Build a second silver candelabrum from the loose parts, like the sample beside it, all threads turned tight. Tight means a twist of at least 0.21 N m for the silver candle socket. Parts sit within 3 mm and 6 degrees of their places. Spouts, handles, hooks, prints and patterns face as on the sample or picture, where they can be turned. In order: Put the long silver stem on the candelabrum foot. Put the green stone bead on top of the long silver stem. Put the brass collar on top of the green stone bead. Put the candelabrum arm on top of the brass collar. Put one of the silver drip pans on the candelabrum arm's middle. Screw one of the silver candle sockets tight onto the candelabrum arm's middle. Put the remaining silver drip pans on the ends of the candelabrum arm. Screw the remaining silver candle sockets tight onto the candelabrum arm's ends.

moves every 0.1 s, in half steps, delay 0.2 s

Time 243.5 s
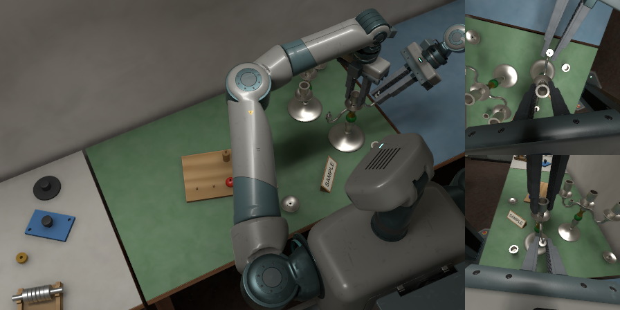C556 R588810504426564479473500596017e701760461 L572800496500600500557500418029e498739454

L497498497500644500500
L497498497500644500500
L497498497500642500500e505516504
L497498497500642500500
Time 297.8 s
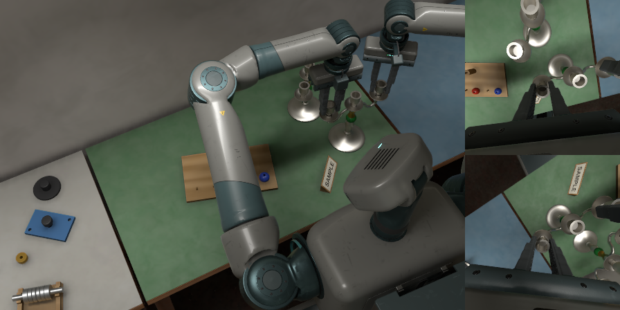C556 R590800504500600499402500522029e672735482 L553800487500600500596500530030e478729448

R499498497500566500500 L499498497500566500500
R499498497500608500500e496488499 L499498497500606500500e498522506
R499498497500632500500 L499498497500630500500
R499498497500640500500 L499498497500640500500
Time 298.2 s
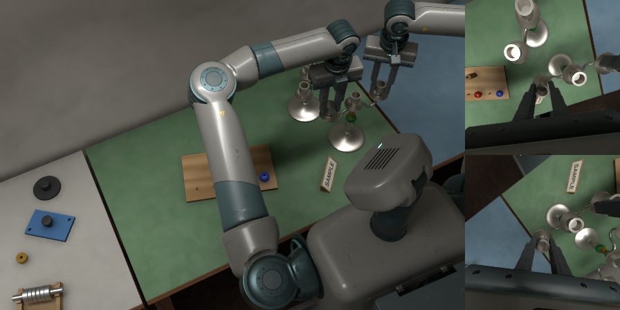C556 R590800504500600500409500540029e672734482 L553800487500600500599500511029e478731448

R499498497501642498500e497482497 L499498497500644500500
R499498497501644498500 L499498497500644500500
R499498497501644498500 L499498496500644500500e500526506
R499498497500644500500 L499498497500644500500
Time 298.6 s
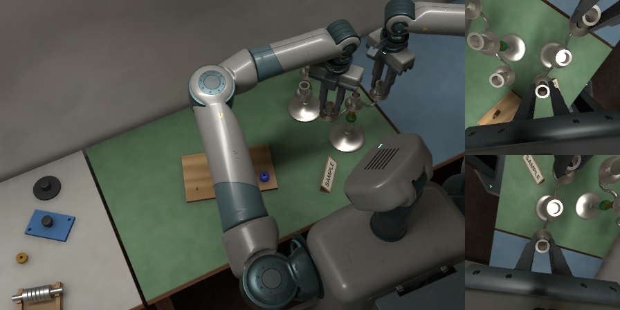C556 R590800504500600500462500593029e672731481 L553800487500600500579500439029e477735449

R499498497500644500500e495482496 L499498497500644500500
R499498497500644500500 L499498497500644500500
R499498497500646500500 L499498497500644500500
R499498497500646500500e495480496 L499498497500646500500e501522504
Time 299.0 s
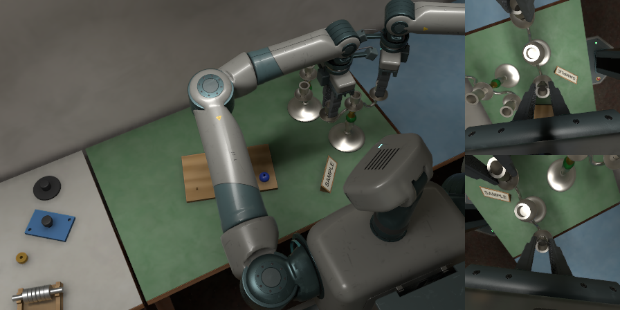C556 R590801504500600500540500592029e672729480 L553800487500600500511500401029e477739450

R499498497500646500500 L499498497500646500500
R499498497500644500500 L499498497500646500500
R499498497500644500500e493480496 L499498497500644500500
R499498497500644500500 L499498497500644500500e501516503
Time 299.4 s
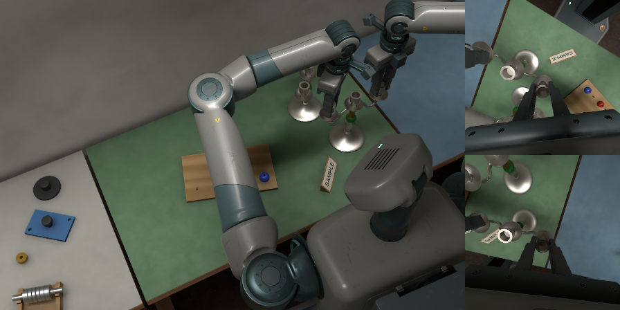C556 R590801504500600500594500534029e671726480 L553800487500600500436500423029e477743451

R499498497500644500500 L499498497500644500500
R499498497500644500500 L499498497500644500500
R501498498500644500500e491478495 L499498497500644500500
R501498498500622500500 L499498497500620500500
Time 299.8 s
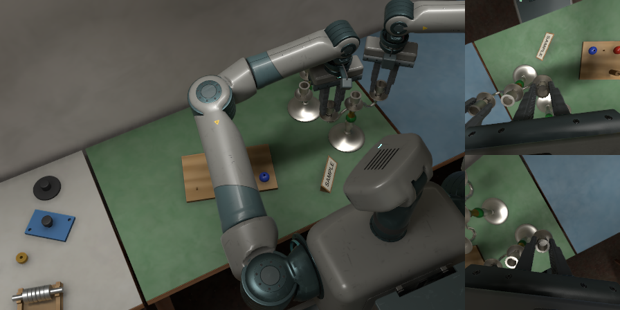C556 R590801504500600500590500457029e670722479 L553801487500600500400500492029e477745451

R501498498500578500500 L499498497500578500500
R501498498500538500500
R501498498500514500500
hold
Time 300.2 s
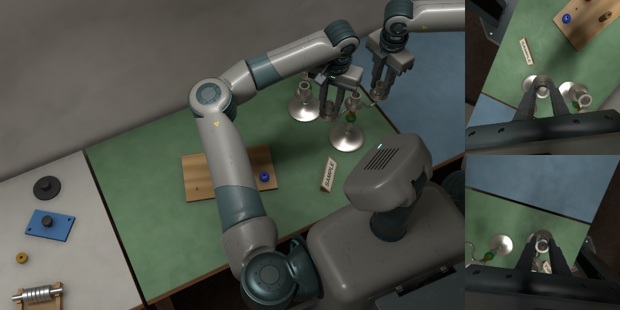C556 R590801504500600500549500413029e670719478 L553801487500600500414500551029e477747452

hold
hold
R501498498500500500512 L499498496500502500512
hold
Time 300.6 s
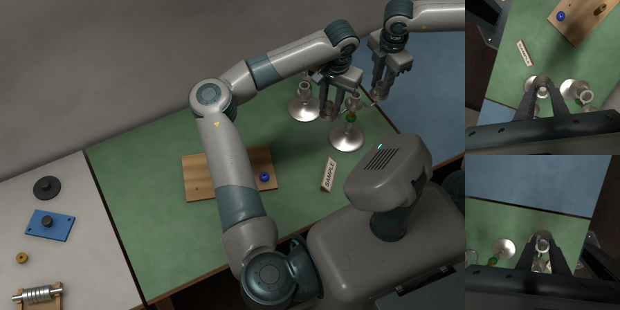C556 R590801504500600500546500411029e670719478 L553801487500600500415500553029e477747452

hold
R499496497500498500500
R497496497500490500500 L499498497500492500500
R497496497500454500500 L497498497500454500500
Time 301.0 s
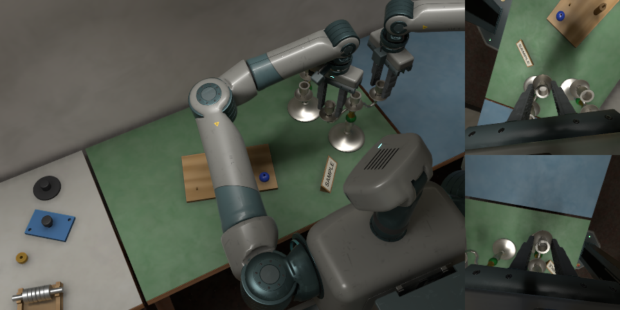C556 R590801504500600500545500411041e670719478 L553801487500600500416500554041e478747452

R499498496500410500500 L499498497500410500500e499486497
R499498497500376500500 L499498497502376501500
R499498497500360500500e501520509 L499498497502360501500
R499498497500356500500 L499498496500354500500
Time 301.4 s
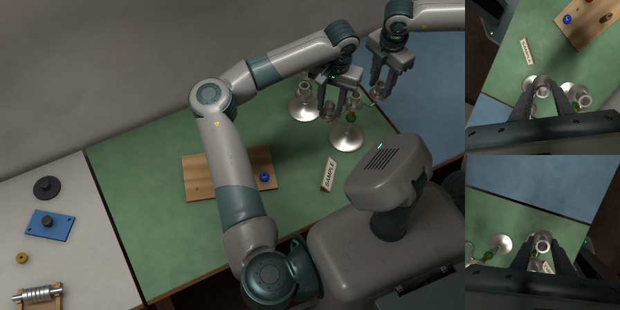C556 R590800504500600500569500428041e670722478 L553801487500600500404500528041e477746451

R499498497502354501500 L499498497500354500500
R499498497502352501500e504522508 L499498497500352500500e503484499
R499498496500352500500 L499498497500352500500
R499498496500352500500 L499498497500352500500
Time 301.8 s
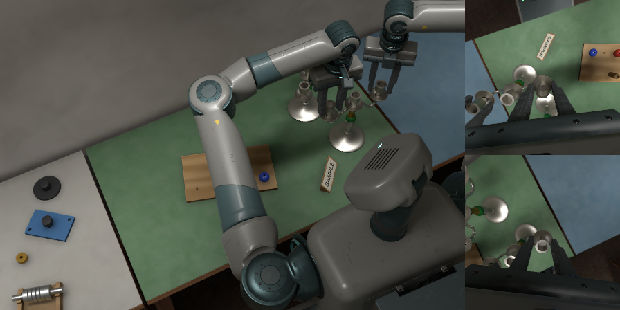C556 R590801504500600500600500499041e671725480 L553801487500600500413500451041e477743451

R499498496500352500500e500520506 L499498496500352500500e501482496
R499498497500352500500 L499498497500352500500
R499498497500352500500 L499498497500352500500
R499498497500354500500e499520508 L499498497500354500500e501478496
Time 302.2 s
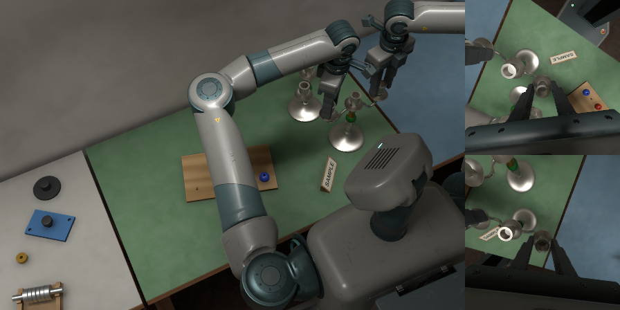C556 R590801504500600500569500573041e671728480 L553801487500600500477500403041e477740450

R499498497500354500500 L499498496500354500500
R499498497500352500500 L499498497502352501500
R499498497500352500500e498516506 L499498496502352501500e504474495
R499498497500352500500 L499498497500352500500
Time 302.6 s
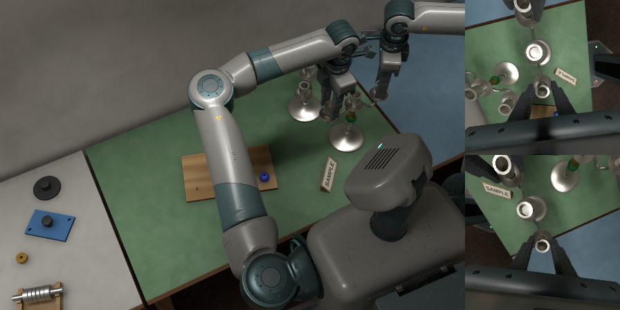C556 R590801504500600500494500600041e672731481 L553801487500600500555500416041e477736449

R499496497500352500500 L499498497501352498500
R499498496500352500500e498516506 L499498497501352498500e504470493
R499498497500360500500 L499498496500360500500
R499498497500398500500 L499496497500398500500
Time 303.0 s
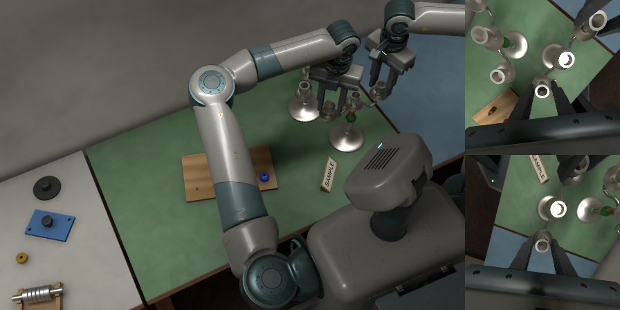C556 R590801504500600500423500564041e672734482 L553801487500600500599500484041e478732448

hold
hold
hold
hold
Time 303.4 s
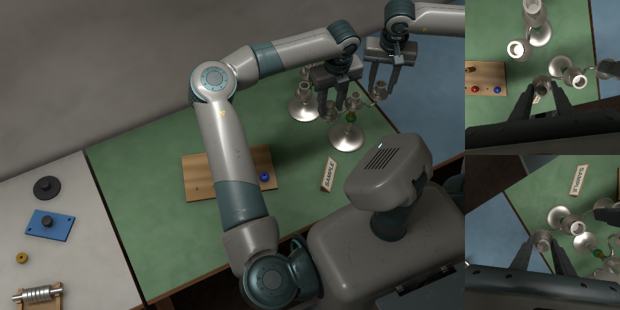C556 R590801504500600500401500515041e672735483 L553801487500600500593500536041e478728448

R499498496500500500460 L499498496500500500460
hold
hold
hold
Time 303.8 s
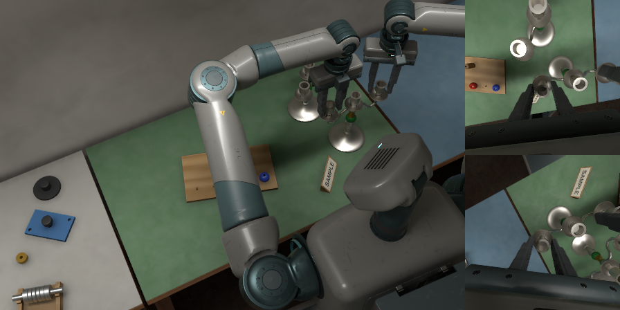C556 R590801504500600500401500514030e672735482 L553801487500600500593500538029e478728448

R499498497500506500500 L499498496500506500500
R499498497500544500500 L499498496500544500500
R499498497500588500500e496488499 L499498496500588500500
R499498497501622498500 L499498496500622500500
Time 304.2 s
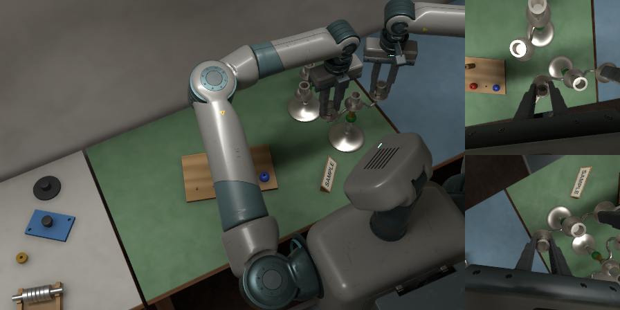C556 R590801504500600500402500520029e672735482 L553801487500600500595500532029e478729448

R499498497501636498500 L499498496500638500500e497530508
R499498497500642500500 L499498496500642500500
R499498497500644500500e495482496 L499498496500644500500
R499498497501644498500 L499498496500646500500
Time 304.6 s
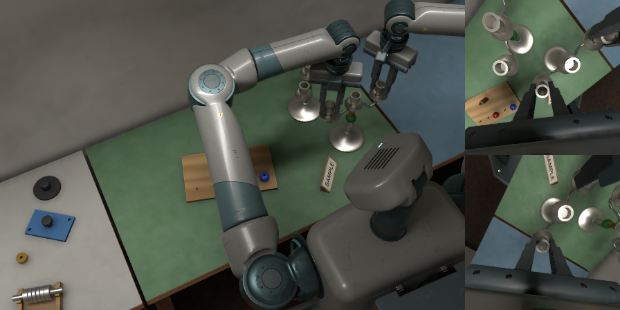C556 R590801504500600500438500578029e672733482 L553801487500600500593500464029e477733449

R499498497501644498500 L499498496500646500500e500526506
R499498497500644500500 L499498496500646500500
R499498497500644500500 L499498496500646500500
R499498497500644500500e492482497 L499498496500646500500
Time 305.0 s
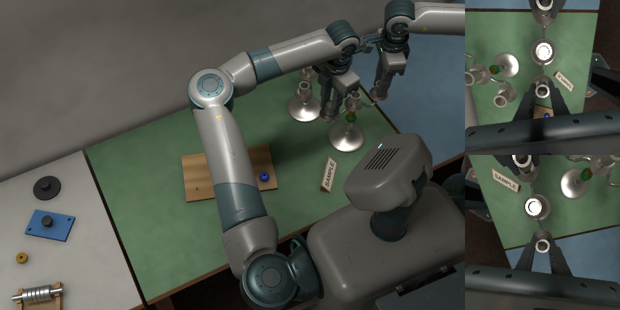C556 R590801504500600500513500599029e672730481 L553801487500600500539500408029e477737450

R499498497500644500500 L499498496500646500500
R499498497500644500500 L499498496500646500500e504522506
R499498497500646500500 L499498496500646500500
R499498497500646500500e493478496 L499498496500646500500
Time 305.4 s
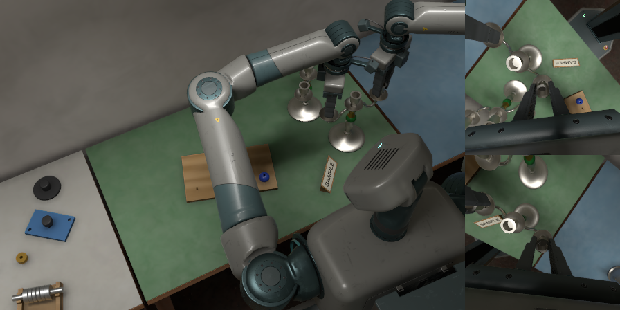C556 R590801504500600500580500560029e671727480 L553801487500600500461500408029e477742451

R499498497500646500500 L499498496500646500500
R499498497500644500500 L499498496500646500500
R501498498500644500500e493480496 L499498497500646500500e505516504
R501498498500644500500 L499498497500644500500
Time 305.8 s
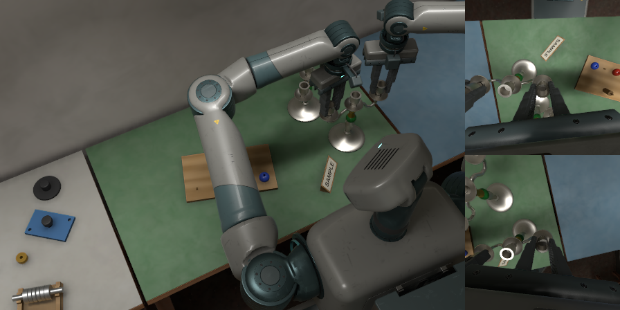C556 R590801504500600500599500484029e671724479 L553801487500600500407500464029e477745451

R501498498500638500500 L499498497500636500500
R501498498500600500500 L499498497500600500500
R501498498500558500500
L499498497500524500500
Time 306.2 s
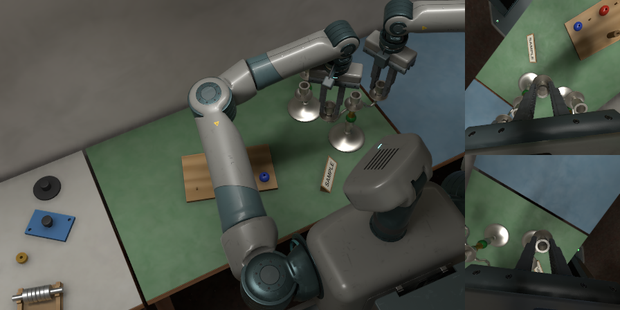C556 R590801504500600500562500422029e670721478 L553801487500600500407500537029e477747452

hold
hold
hold
hold
